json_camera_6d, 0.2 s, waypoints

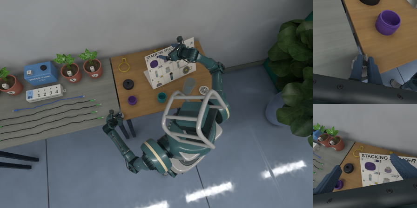R 67 -334 1171, -62 -30 72, 67 -68 29, 110. L -281 81 1422, 17 -37 91, 97 25 -8, 12. Base. Camera 2194, 3 -38 -93
{"right": {"position": [0.067, -0.334, 1.171], "rotation": [-0.403, -0.666, -0.627, 0.669, -0.682, 0.294], "gripper": 0.110}, "left": {"position": [-0.281, 0.081, 1.422], "rotation": [0.196, -0.896, -0.399, 0.966, 0.245, -0.076], "gripper": 0.012}, "base": [0.000, 0.000, 0.000]}

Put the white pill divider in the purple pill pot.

{"right": {"position": [0.067, -0.334, 1.171], "rotation": [-0.403, -0.666, -0.627, 0.669, -0.682, 0.294], "gripper": 0.110}, "left": {"position": [-0.281, 0.079, 1.417], "rotation": [0.196, -0.896, -0.399, 0.966, 0.245, -0.076], "gripper": 0.007}, "base": [0.000, 0.000, 0.000]}
